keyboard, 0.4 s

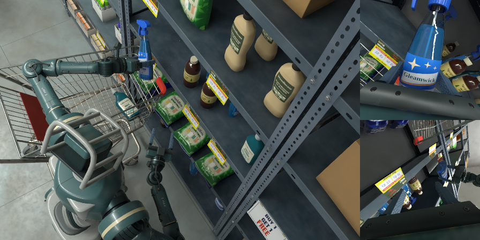R 32 1596 788, 16 -13 98, -97 -21 12, 77. L -56 1463 1091, 78 36 51, 62 -51 -60, 84. Base. Camera 2522, 6 88 47, 100 -7 0

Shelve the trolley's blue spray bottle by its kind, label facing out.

R> d35 r16 s19 k10 q3 l7 L> d5 r7 w19 i16 e2 x13
